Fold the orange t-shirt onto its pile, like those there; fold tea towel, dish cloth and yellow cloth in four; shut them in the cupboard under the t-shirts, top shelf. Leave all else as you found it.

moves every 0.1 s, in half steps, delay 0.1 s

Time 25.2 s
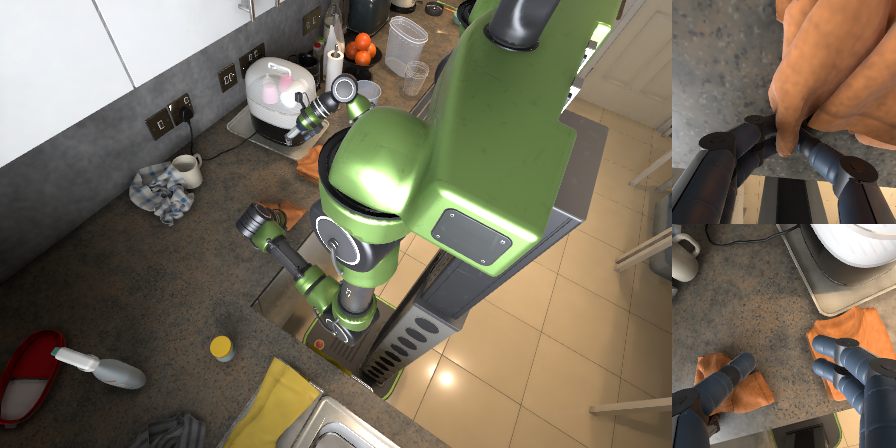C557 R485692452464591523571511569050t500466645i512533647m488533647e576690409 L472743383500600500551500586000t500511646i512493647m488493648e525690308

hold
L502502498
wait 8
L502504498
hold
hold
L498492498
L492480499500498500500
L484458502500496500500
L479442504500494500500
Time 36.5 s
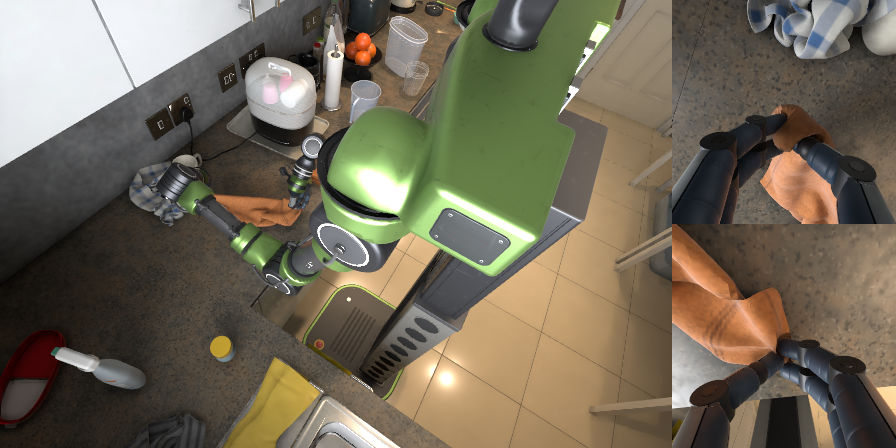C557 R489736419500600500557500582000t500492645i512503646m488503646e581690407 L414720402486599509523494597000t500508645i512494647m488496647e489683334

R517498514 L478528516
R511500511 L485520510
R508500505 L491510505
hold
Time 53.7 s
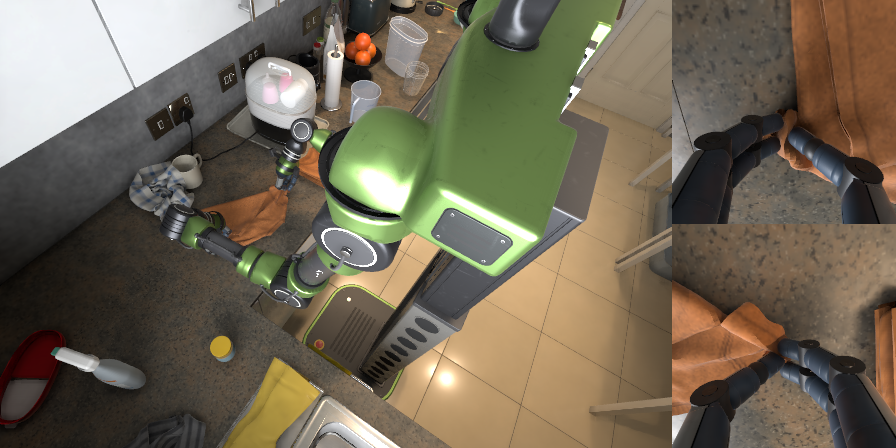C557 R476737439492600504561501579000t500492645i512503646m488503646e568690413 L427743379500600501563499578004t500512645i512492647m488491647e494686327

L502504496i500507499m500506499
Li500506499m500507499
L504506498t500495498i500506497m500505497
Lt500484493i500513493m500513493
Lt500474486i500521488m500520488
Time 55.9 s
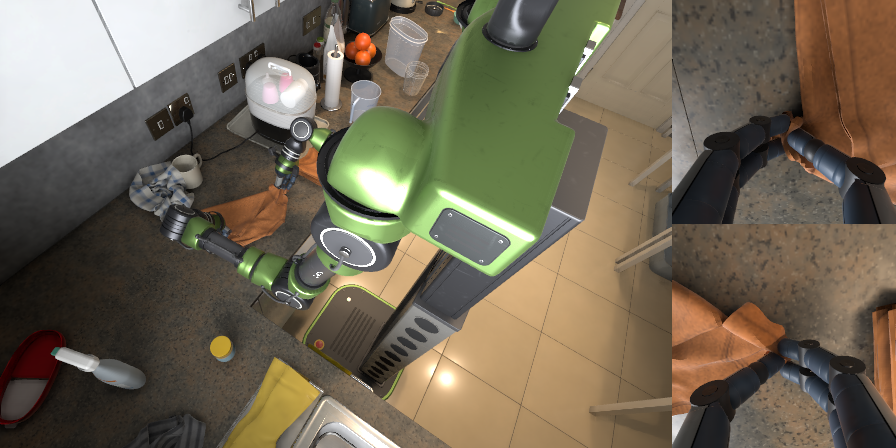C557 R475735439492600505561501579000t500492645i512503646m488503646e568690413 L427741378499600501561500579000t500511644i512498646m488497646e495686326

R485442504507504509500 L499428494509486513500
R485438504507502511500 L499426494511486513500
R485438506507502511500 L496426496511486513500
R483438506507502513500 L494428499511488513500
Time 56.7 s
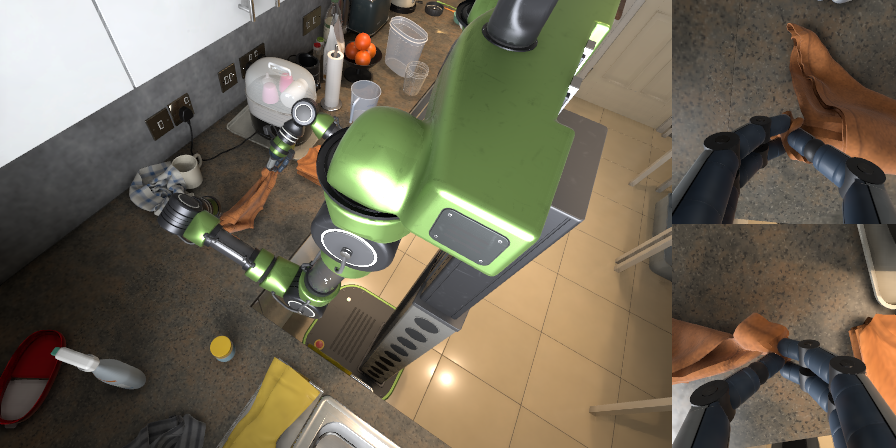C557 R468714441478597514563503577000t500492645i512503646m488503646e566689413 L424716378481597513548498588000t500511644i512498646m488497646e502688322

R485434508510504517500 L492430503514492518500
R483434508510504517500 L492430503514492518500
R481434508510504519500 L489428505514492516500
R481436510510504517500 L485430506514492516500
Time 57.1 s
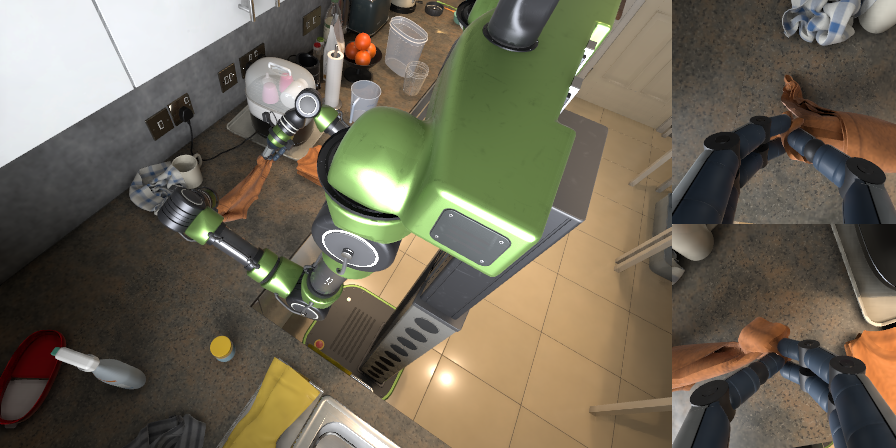C557 R465702443469593520565505576000t500492645i512503646m488503646e565689413 L422704378470593520544495590000t500511643i512498646m488497646e503689321

R479438512508504517500 L481432510512494515500
R474440515508502515500 L478436514510494515500
R470442519508502515500 L474440517510496515500
R468442521509502513500 L470442521510498515500
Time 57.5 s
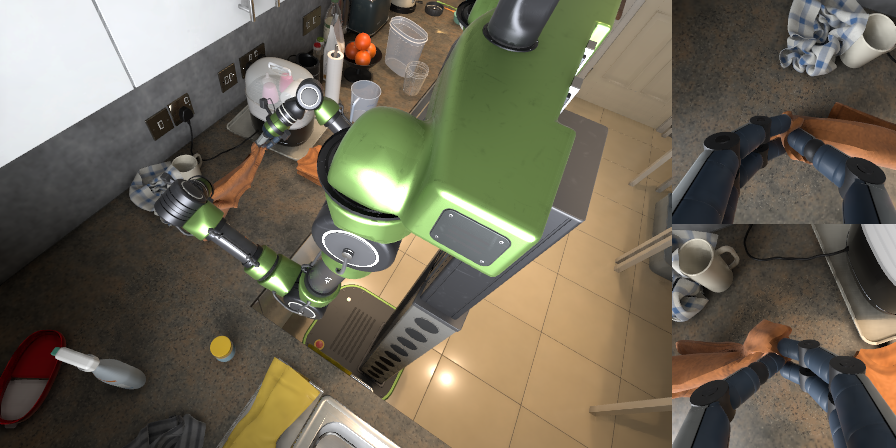C557 R460691445460588526566508575000t500492645i512503646m488503646e563689415 L418692380461588525541492591000t500511643i512498646m488497646e502688322

R465444522509500513500 L465444522509500513500
R463446524509500513500 L463446524509500513500
R463448526509500513500 L463448526509500513500
R463448524507500513500 L463450524509500513500
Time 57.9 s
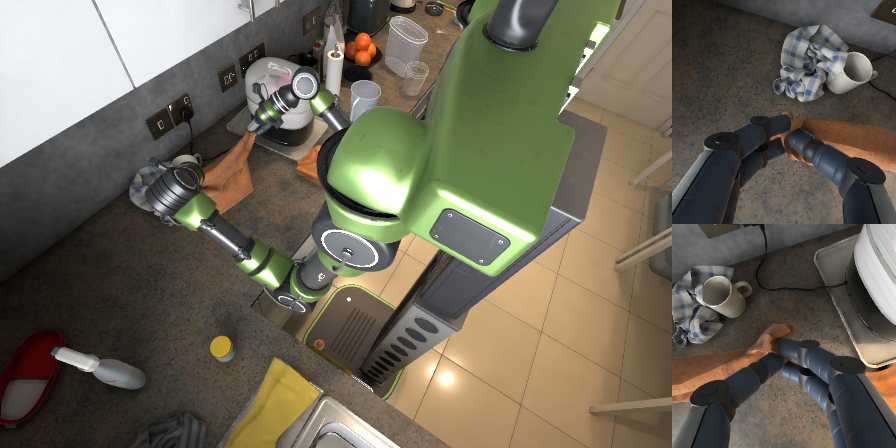C557 R453681450453583530565509575000t500492645i512503646m488503646e556687417 L411682385454583530541490591000t500511643i512498646m488497646e496687324

R470454521507500511500 L470456521507500511500
R478466514 L478466514505500509500
R491482509504500504500 L489480507
L498490502
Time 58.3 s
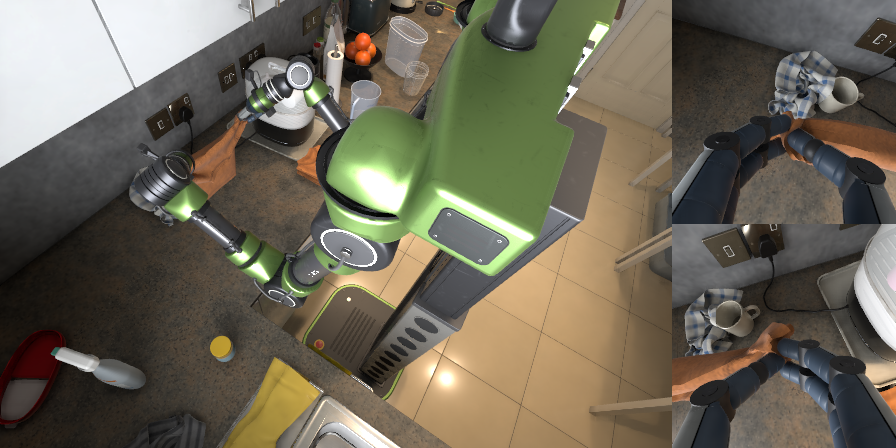C557 R447674453449579533565510575000t500492645i512503646m488503646e550685420 L406675388449579533541490590000t500511643i512498646m488497646e491685327

R502496500
hold
hold
hold
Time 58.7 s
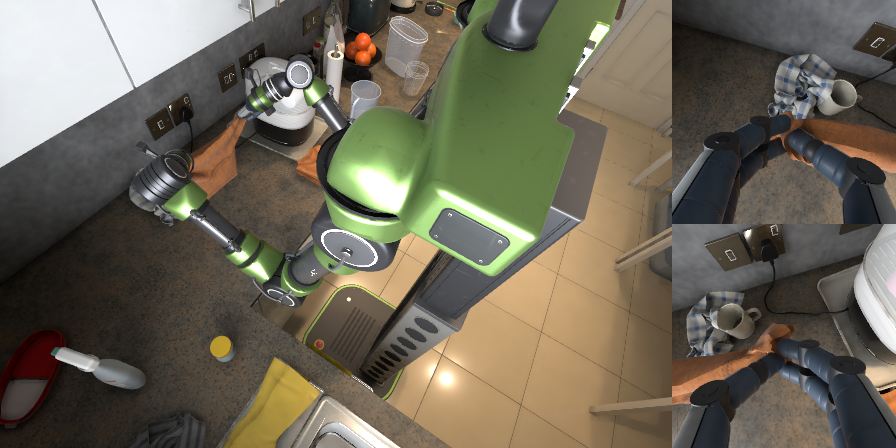C557 R447673454448579533565510576000t500492645i512503646m488503646e550685421 L405674388448579533542490590000t500511643i512498646m488497646e490685327

hold
hold
hold
hold
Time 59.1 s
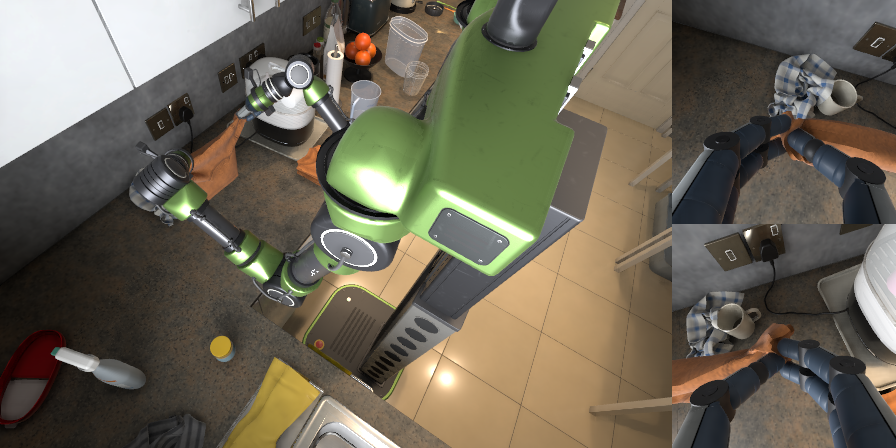C557 R447673454448579533565510576000t500492645i512503646m488503646e550685421 L405674389448579533542490590000t500511643i512498646m488497646e490685327

hold
hold
L502498500
hold
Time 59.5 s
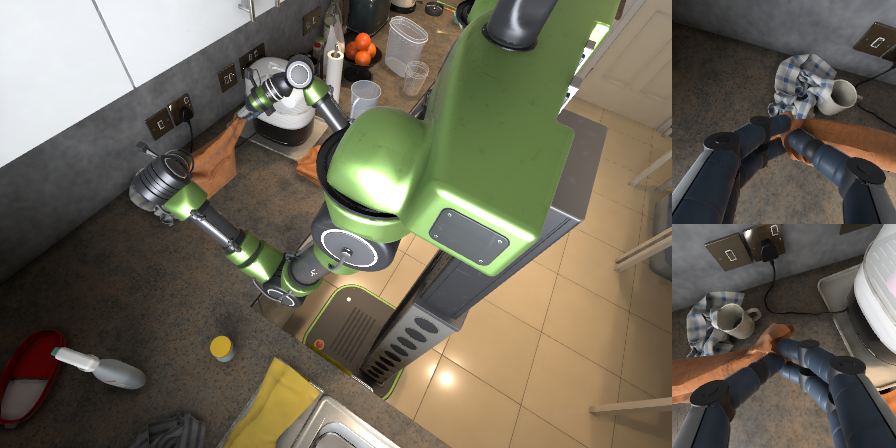C557 R447673454448579533565510576000t500492645i512503646m488503646e550685421 L405674388448579533542490590000t500511643i512498646m488497646e490685327

hold
hold
hold
hold
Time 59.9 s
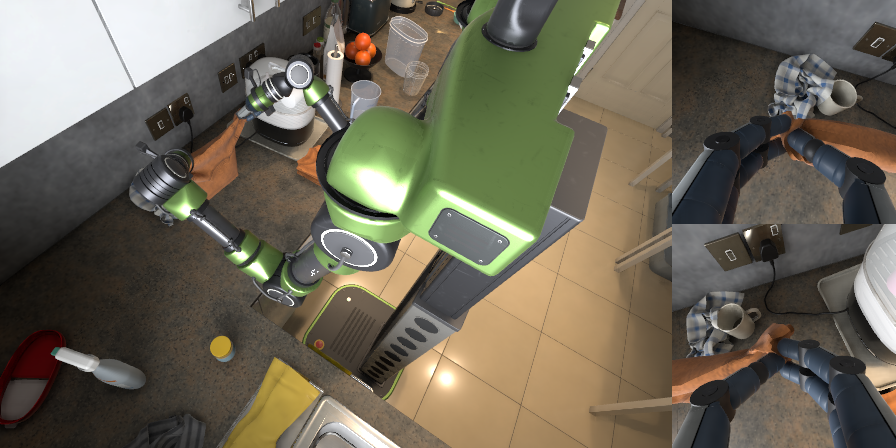C557 R447673454448579533565510576000t500492645i512503646m488503646e550685421 L405674389448579533542490590000t500511643i512498646m488497646e490685327

hold
hold
hold
R500510500498502500500 L500508500500498498500
R500522502496502498500 L498520502501496494500
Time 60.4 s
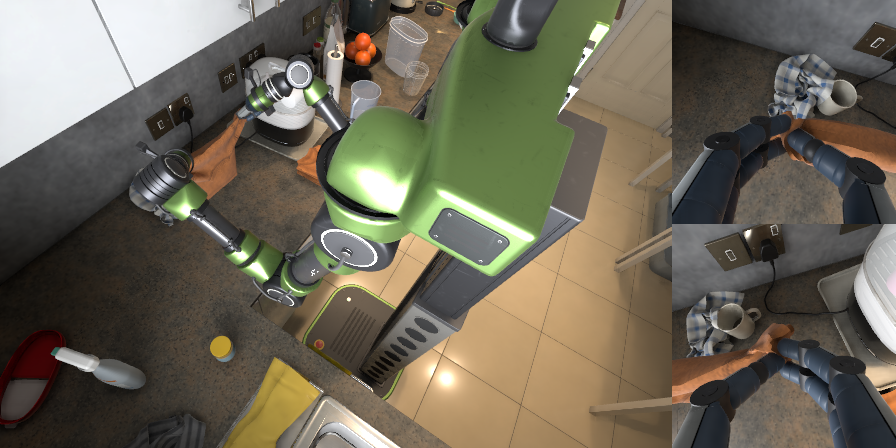C557 R447673454448579533565510576000t500492645i512503646m488503646e550685421 L405674389448579533542490590000t500511643i512498646m488497646e490685327

R500540504493502493500 L500536502499494490500
R504550504491504491500 L502546500497494488500
R510556499491504491500 L511552495497494488500
R517556492491504489500 L517552490495494487500
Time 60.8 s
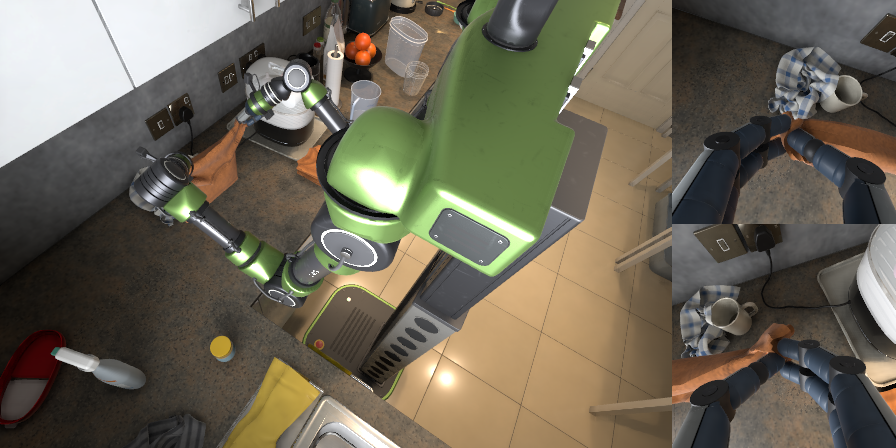C557 R447679454451582531566511574000t500492645i512503646m488503646e550685420 L405680389451582531538488592000t500511643i512498646m488497646e491685327

R528552485491502489500 L528550483495496487500
R534550480491500489500 L534548480493498487500
R541548476491500489500 L539548474493498487500
R541548472491500487500 L541548474491500487500
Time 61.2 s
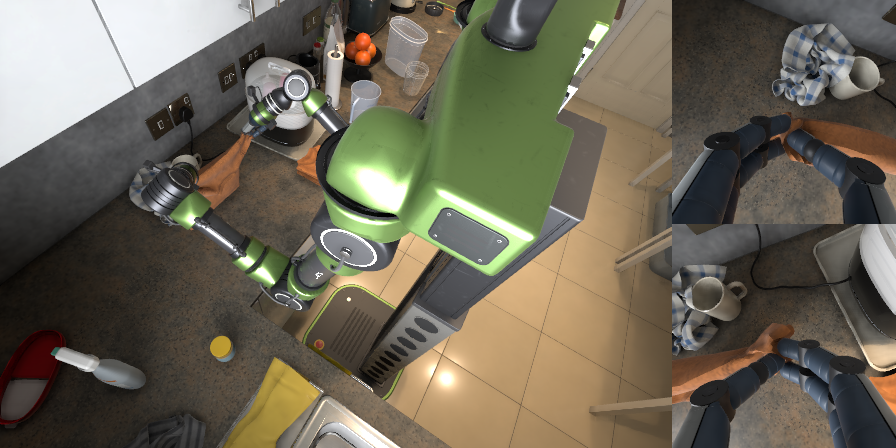C557 R451689452457586527568511573000t500492645i512503646m488503646e555687419 L409689387457586527535488593000t500511643i512498646m488497646e495687325

R543546473491500487500 L543548473491500487500
R543546473491500487500 L543546473491500487500
R545546471491500487500 L545544471491500487500
R545542471493500489500 L547542471491500487500
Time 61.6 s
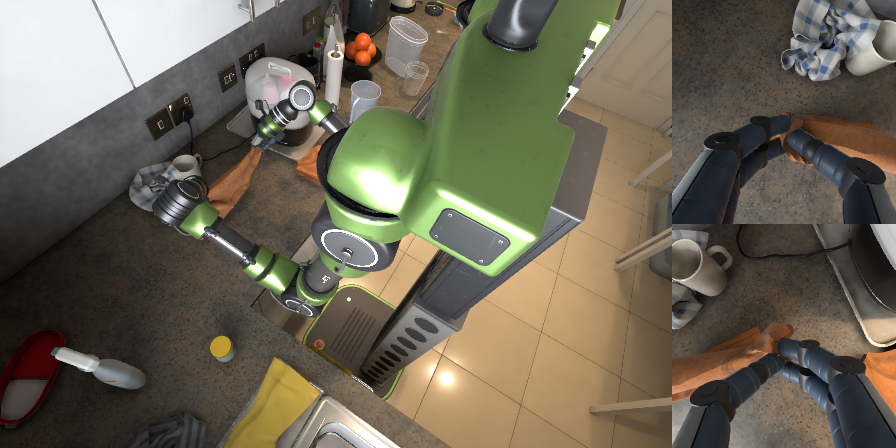C557 R458698447464591523569509572000t500492645i512503646m488503646e561688416 L416698382464591523534490594000t500511643i512498646m488497646e501688322

R548540469493500489500 L549540471493500487500
R550536469493500489500 L550536469493500489500
R552534467493500489500 L552534467493500489500
R552534465493500489500 L552532467493500489500
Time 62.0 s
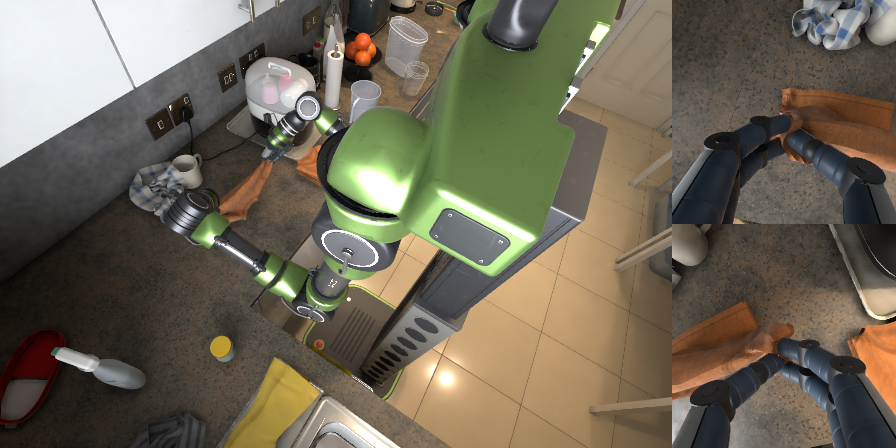C557 R466706442471594519569507572000t500492645i512503646m488503646e568689412 L424706377471594519533491594000t500511643i512498646m488497646e508689319

R552532465493500489500 L552532467493500489500
R552532465493500489500 L552532467493500489500
R554530468493500489500 L554532466493500489500
R554530466493500489500 L554528466493500489500
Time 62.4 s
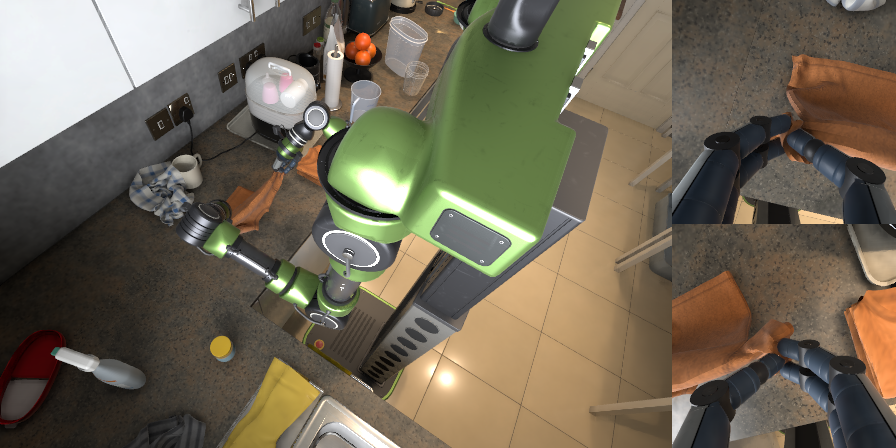C557 R475712436477596515570506571000t500492645i512503646m488503646e575690409 L434712371478596515533493594000t500511643i512498646m488497646e515690316

R554526466493500489500 L554524466493500489500
R556524464493500491500 L556522464493500491500
R556518464493500491500 L556520464493500491500
R558516464493500491500 L558516464495500491500
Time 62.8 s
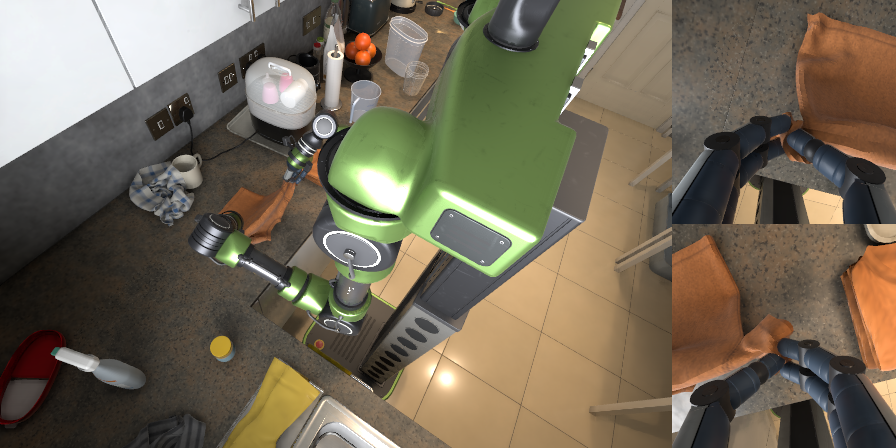C557 R485717430483598511570504571000t500492645i512503646m488503646e583690406 L443717365484598511532495595000t500511643i512498646m488497646e523690313

R558514464495500491500 L558514464495500491500
R556514464495500491500 L556512464495500491500
R548512469495500491500 L548512469495500491500
R535508478 L537508476495500493500
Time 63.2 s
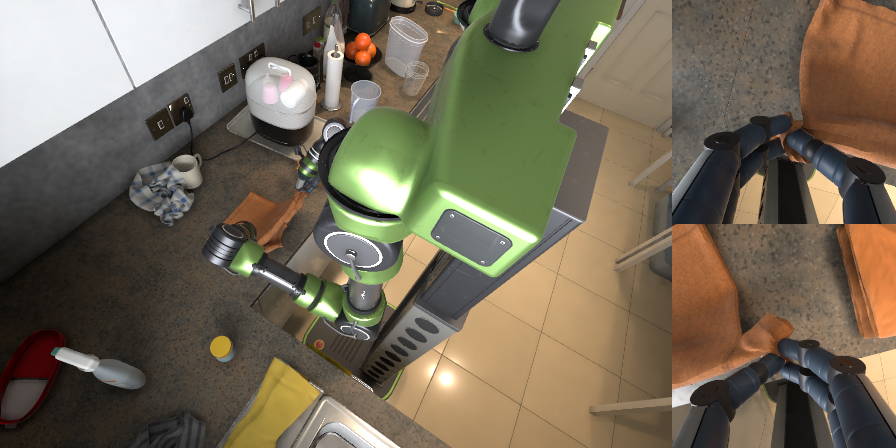C557 R495720423488599507570503571000t500492645i512503646m488503646e592689403 L454720358489599508532496595000t500511643i512498646m488497646e532689310

R520504486
hold
L502500498
hold
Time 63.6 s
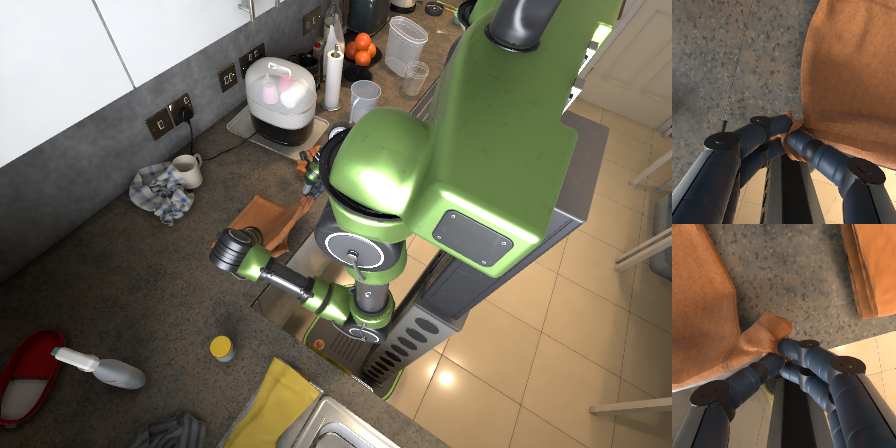C557 R500721420491599506570502571000t500492645i512503646m488503646e596688401 L458721355492600505532498595000t500511643i512498646m488497646e536689309

hold
hold
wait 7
R504498498 L502498498
R508494497 L506494497502498502500
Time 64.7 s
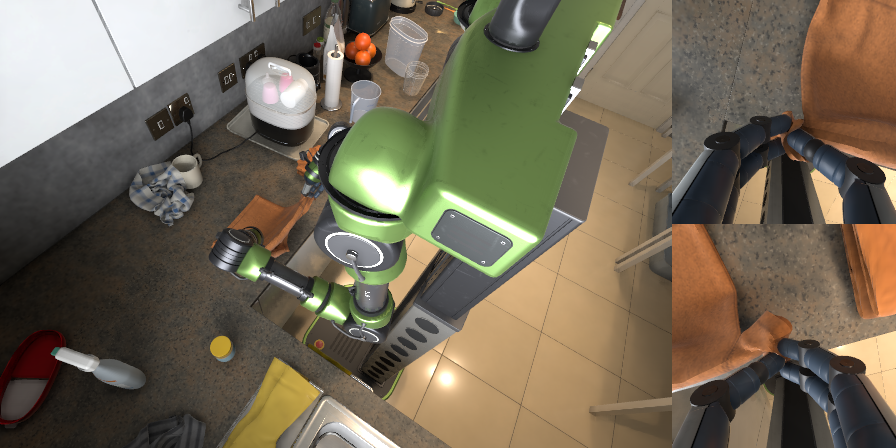C557 R500721420491599506570502571000t500492645i512503646m488503646e596688401 L458721355492600505532498595000t500511643i512498646m488497646e536689309

R513488495 L511488493
R521482490502500502500 L520482486504496504500
R528478485504498504500 L526478481504496504500
R534484482 L532484479504496504500
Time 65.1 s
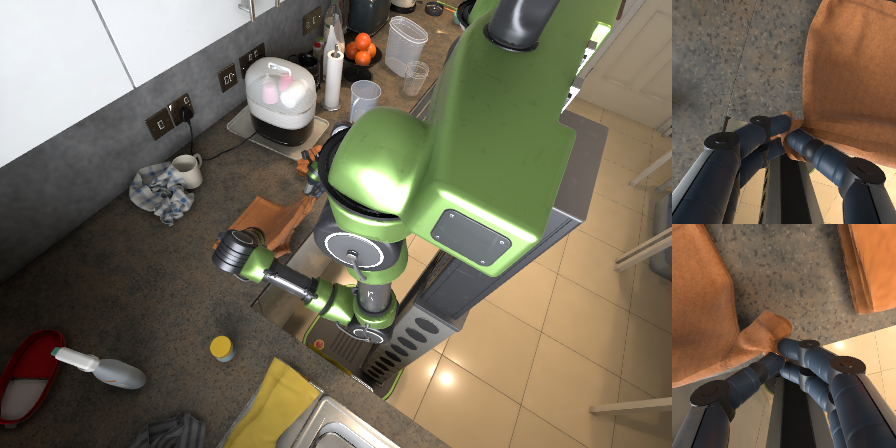C557 R502719419490599506570502571000t500492645i512503646m488503646e597688401 L460719354490599506531497595000t500511643i512498646m488497646e538688308

R536492480 L532492479504496502500
R534508480 L524500485
R528516481 L513502491
R519516488
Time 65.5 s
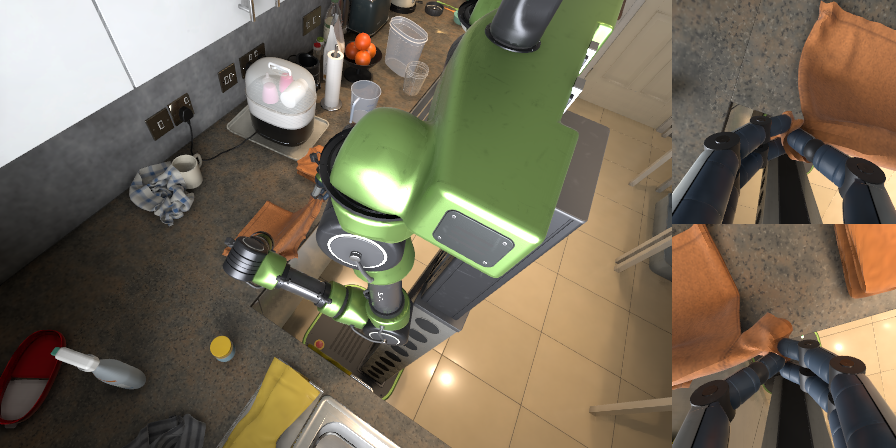C557 R508718416489599507570503572000t500492645i512503646m488503646e605686399 L465718350488599508529495596000t500511643i512498646m488497646e546686307

hold
hold
hold
hold
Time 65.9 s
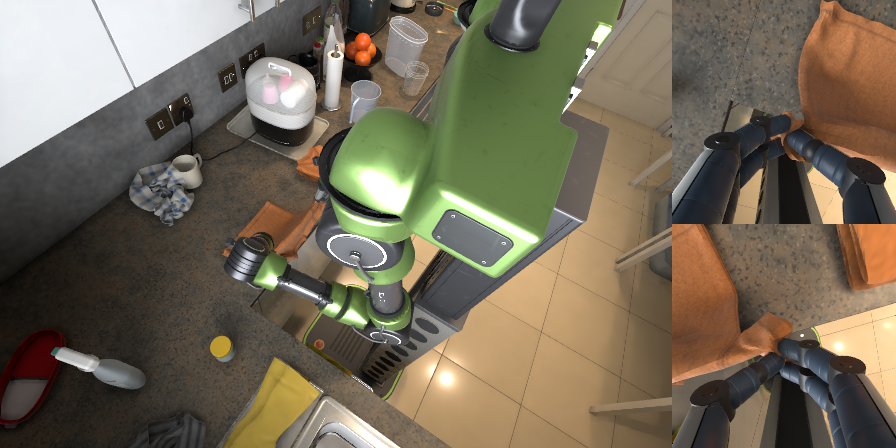C557 R510720415489599507570503572000t500492645i512503646m488503646e608685398 L465718350488599508529495596000t500511643i512498646m488497646e547686307

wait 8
R500506500 L500506500
R498512500 L500514500498502500500
R498522502498498498500 L498526502496502498500
R496530504496498496500 L498536502496502496500
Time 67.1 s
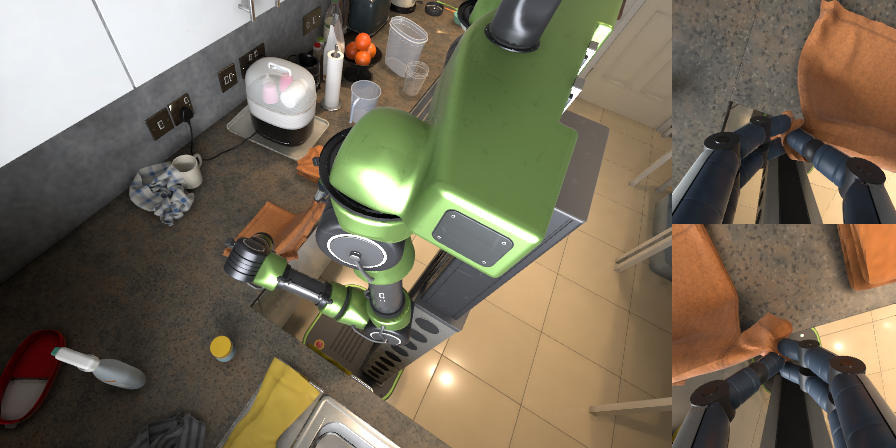C557 R509721415489599507570503572000t500492645i512503646m488503646e608685398 L465719350488599508529496596000t500511643i512498646m488497646e547686307

R496536504496498496500 L496540504496502496500
R494536503496498496500 L496544504496504496500
R494536503498496496500 L494542503494504495500
R493536505498496496500 L494542503496504496500
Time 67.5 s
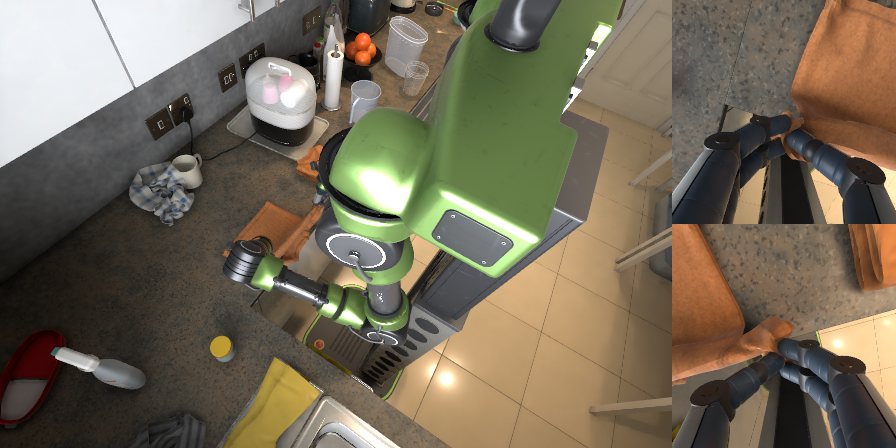C557 R509727416492600505569502572000t500492645i512503646m488503646e606686398 L464726351491599506530497595000t500511643i512498646m488497646e545686307

R493538505498496496500 L491540505496504496500
R489538509496496496500 L491540505496504496500
R485536510496496496500 L489538507496504496500
R483534510498496496500 L487536509496504496500
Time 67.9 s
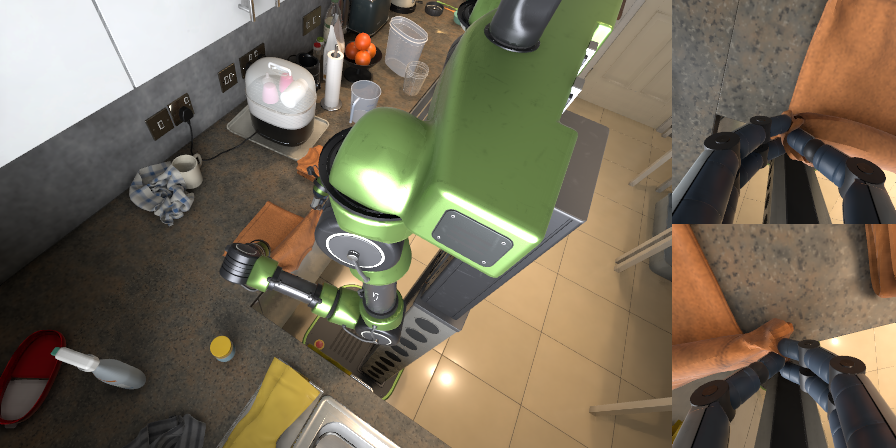C557 R507734417494600504567501574000t500492645i512503646m488503646e603687399 L463734352494600503533499594000t500511643i512498646m488497646e542687307

R485530508498496498500 L489530509498504498500
R489522507 L491522505
R496512504 L496512502500502500500
R500504502500500500500
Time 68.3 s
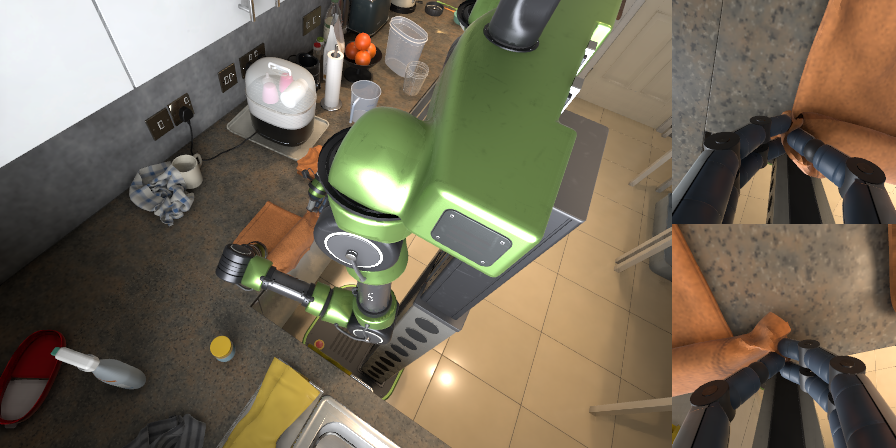C557 R504739418496600502565501576000t500492645i512503646m488503646e598688400 L460739353496600502535500594000t500511643i512498646m488497646e538688308

hold
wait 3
Li500520488m500520488
Rt500518489i500488492m500488492 Lt500484492i500511493m500511493
Rt500499497i500506498m500506498 Lt500500499i500493499m500494499
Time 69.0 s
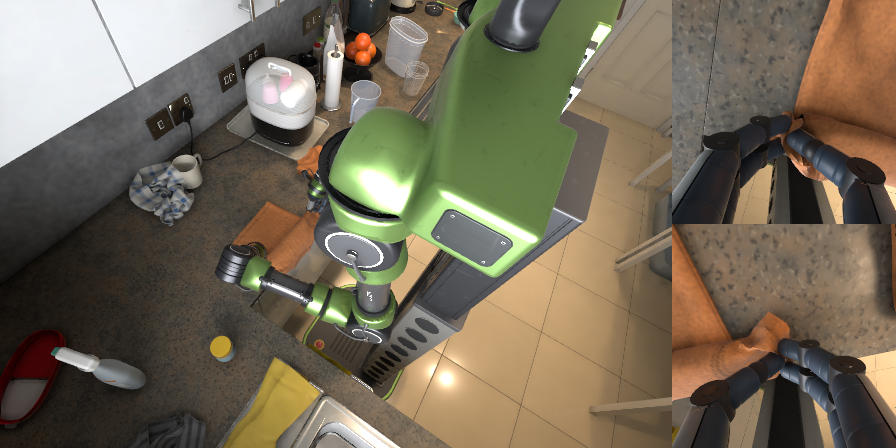C557 R504740419496600502565501576000t500492645i512503646m488503646e598688400 L460740353497600502535500594000t500511643i512498646m488497646e538688308

Rt500485501i500518500m500518500 Lt500512502i500481501m500482501
Rt500482502i500519501m500520501 Lt500515503i500479501m500480501
Ri500516502 Lt500514503i500483501m500484501
Rt500494501i500507501m500507501 Lt500505501i500493500m500493500
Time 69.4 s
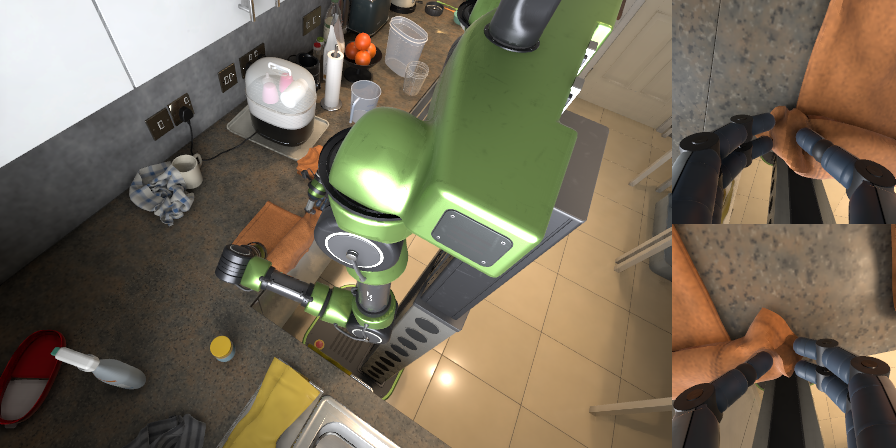C557 R504740419496600502565501576024t500479645i512519646m488519646e598688400 L460740353497600502535500594024t500522645i512481647m488480647e538688308

Ri500502500
Lm500501500
hold
hold
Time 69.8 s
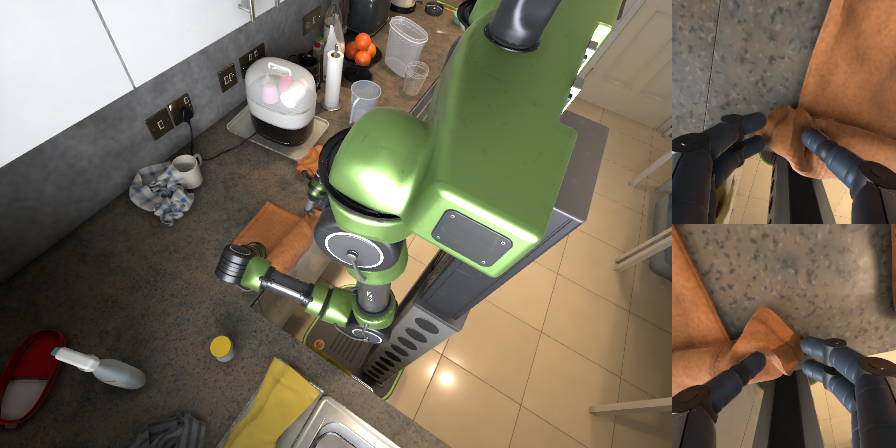C557 R504740419496600502565501576031t500475646i512523647m488524647e598688400 L460740353497600502535500594031t500525646i512476647m488477647e538688308

hold
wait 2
R500496498 L502498500
R500486498 L502486500
R500474500 L500472500
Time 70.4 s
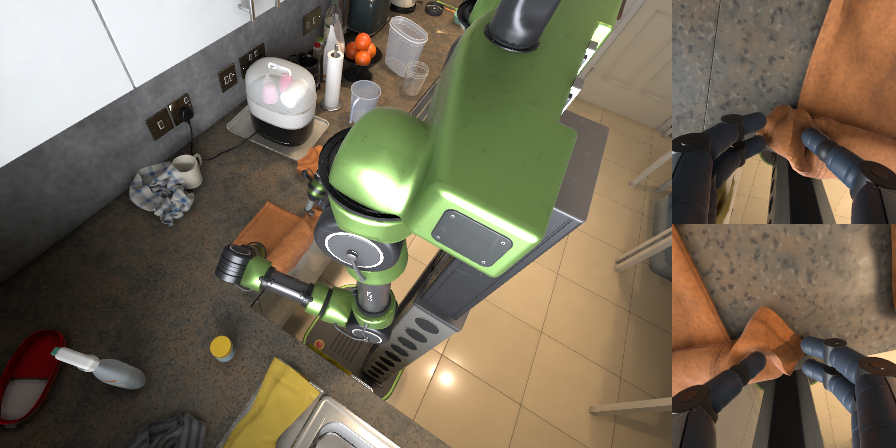C557 R504740419496600502565501576031t500475646i512523646m488524647e598688400 L460740353497600502535500594031t500525646i512476647m488477647e538688308

R490458503500498498500 L493458507500502498500
R475450505 L482450518498504498500
R461446508498496496500 L471448529498506496500
R451452511498496496500 L464452536498508496500
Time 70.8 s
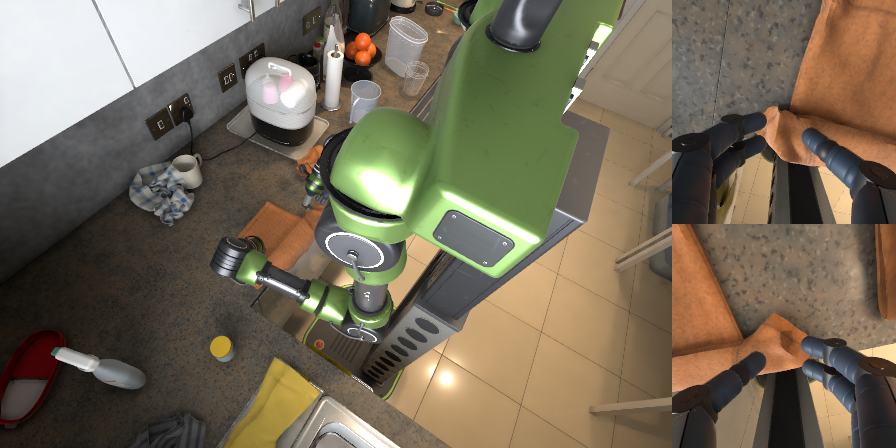C557 R501732419497600502565500576031t500475646i512523646m488524647e595688401 L458733355497600501537500593031t500525646i512476647m488477647e535689309

R440462512498494496500 L457462542498508496500
R434472513498494496500 L455472545498510498500
R430480512498494498500 L452480549498510498500
R426488514498494498500 L452486549500510498500
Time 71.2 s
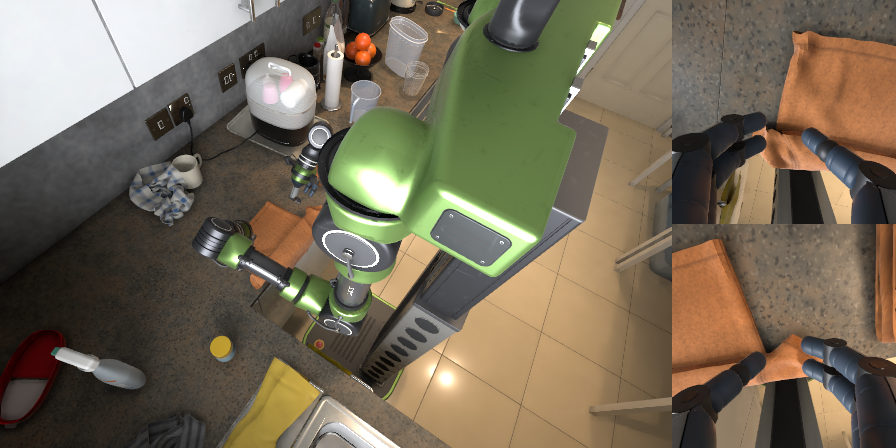C557 R490726421500600501562500578031t500475646i512523646m488524647e583690406 L451726363500600500542500591031t500525646i512476647m488477647e522690313

R424494514498494500500 L452494549500508498500
R422498516500494500500 L453498547500508500500
R424500514500494500500 L454502549500510500500
R426502514500494500500 L457500548502510500500
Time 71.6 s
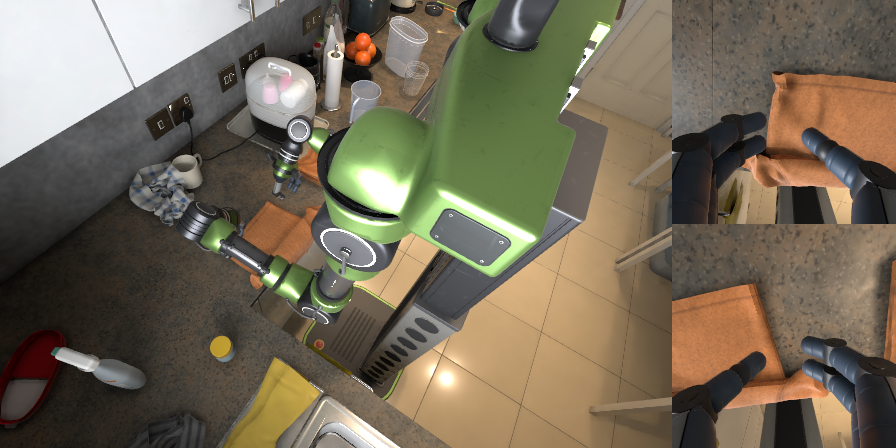C557 R476725424501600500559499581031t500475646i512523646m488524647e568690411 L442725372501600500547500588031t500525646i512476647m488477647e510690319

R438502511 L463500540502508500500
R455500509500496502500 L473500529
R475500503 L486500515500502502500
hold
